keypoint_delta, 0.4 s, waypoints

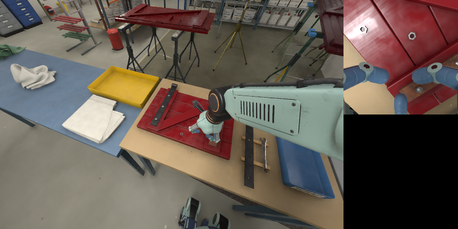R 140 488 257, -2 99 15, 100 0 10, 35, tips 0 -26 132, 22 12 132, -22 13 132. Base. Camera 582, 0 81 58, 100 0 0

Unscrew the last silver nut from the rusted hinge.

R530508504516500518491504438t500500500i500500500m500500500 B500500500
